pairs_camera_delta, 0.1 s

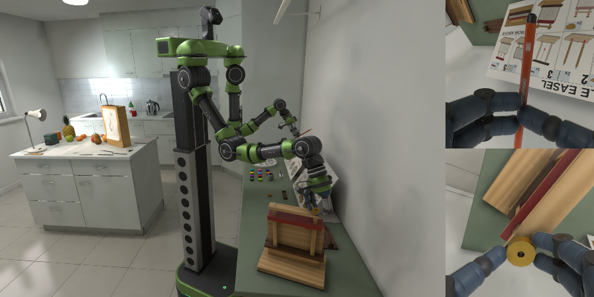R 335 218 875, 12 86 50, -34 -44 83, 24, tips 0 -21 146, 12 20 147, -12 20 147. L 467 -71 1509, 32 85 -41, 53 20 83, 0, tips 0 7 128, 12 -7 130, -12 -7 130. Base. Camera 1618, -3 -95 -32

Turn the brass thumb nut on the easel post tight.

R: position x=+0 y=+0 z=+0 grip=-18 thumb thumb_x=+0 thumb_y=+5 thumb_z=+0 index index_x=+0 index_y=-5 index_z=+0 middle middle_x=+0 middle_y=-5 middle_z=+0 | L: position x=+0 y=+0 z=+0 thumb thumb_x=+0 thumb_y=-8 thumb_z=-2 index index_x=+0 index_y=+18 index_z=-18 middle middle_x=+0 middle_y=+18 middle_z=-18 | base forward=+0 left=+0 turn_left=+0.0
